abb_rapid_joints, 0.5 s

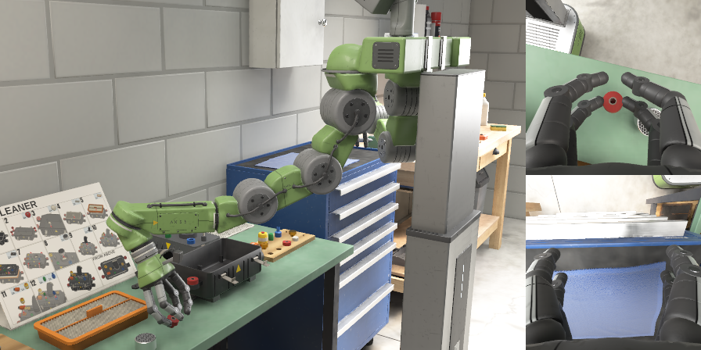R joints 47 17 83 17 109 160 -28, 423 -560 1060, 0 0 -100, 0 100 0, 126, tips 18 -74 147, 18 74 147, -18 74 147, -18 -74 147. L joints 49 27 28 37 93 156 -18, 315 577 843, -50 -10 -86, -20 98 0, 15, tips 18 17 145, 18 -14 144, -18 -20 146, -18 19 146. Torso joints 716. Base. Camera -571 1535 1480, 55 -81 -23, -83 -56 1
T_ROB_R: MoveAbsJ [46.8,17.2,82.6,17.3,109.1,160.4,-27.8], vmax, fine, tool0;
T_ROB_R: g_MoveTo 126.1;
T_ROB_R: Set_thumb [18.4,-73.9,146.7];
T_ROB_R: Set_index [18.4,73.7,146.7];
T_ROB_R: Set_middle [-18.4,73.7,146.7];
T_ROB_R: Set_ring [-18.4,-73.7,146.7];
T_ROB_L: MoveAbsJ [48.5,26.9,28.4,36.5,93.2,155.8,-18.4], vmax, fine, tool0;
T_ROB_L: g_MoveTo 14.5;
T_ROB_L: Set_thumb [18.4,16.6,144.7];
T_ROB_L: Set_index [18.4,-13.9,144.4];
T_ROB_L: Set_middle [-18.4,-19.6,146.2];
T_ROB_L: Set_ring [-18.4,19.0,146.5];
Set_torso [716.0];
Set_base [0.0,0.0,0.0];

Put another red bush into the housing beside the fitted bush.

T_ROB_R: MoveAbsJ [46.9,17.5,83.2,16.5,108.8,160.8,-28.1], vmax, fine, tool0;
T_ROB_L: MoveAbsJ [45.0,55.7,4.5,16.6,111.1,165.1,23.7], vmax, fine, tool0;
T_ROB_L: g_MoveTo 0.0;
T_ROB_L: Set_thumb [18.4,9.7,142.0];
T_ROB_L: Set_index [18.4,-4.1,140.5];
T_ROB_L: Set_middle [-18.4,-1.7,139.3];
T_ROB_L: Set_ring [-18.4,0.9,139.1];
Set_torso [712.6];
